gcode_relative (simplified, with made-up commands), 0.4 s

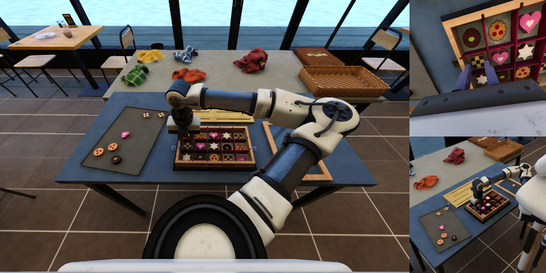R 597 73 36, 0 0 -100, -1 -100 0, 30. Base. Head 0 52. Camera 246 0 511, 62 0 -78, 0 -100 0

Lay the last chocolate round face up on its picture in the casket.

G91 G1 X-16.2 Y72.8 Z24.0 A0.0 B-0.1 C-2.9 S42.6
